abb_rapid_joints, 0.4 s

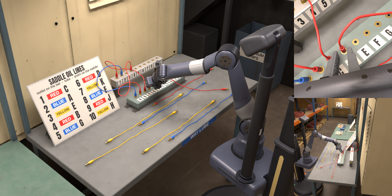R joints -31 31 79 -45 44 71, 612 207 945, 68 -16 -71, -23 -97 0, 19. Torso joints 368. Base. Camera -729 1206 1937, 68 -49 -54, -59 -81 0
MoveAbsJ [-31.2,31.1,79.4,-44.9,44.1,70.9], vmax, fine, tool0;
g_MoveTo 19.5;
Set_torso [368.3];
Set_base [0.0,0.0,0.0];

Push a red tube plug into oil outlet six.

MoveAbsJ [-24.1,17.8,86.0,-18.1,49.9,35.8], vmax, fine, tool0;
g_MoveTo 24.5;
Set_base [-0.1,-0.1,0.0];
